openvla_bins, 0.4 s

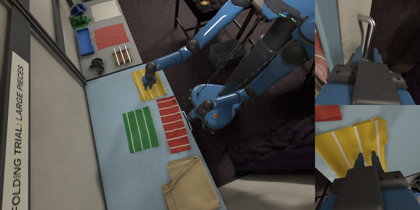R -75 -132 1140, -16 47 87, -94 21 -28, 26. L 233 119 1148, -44 51 74, 83 -8 55, 32. Base. Camera 1826, -4 -41 -91

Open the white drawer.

128 128 128 128 128 128 70 128 128 128 128 127 126 0 128 128 128
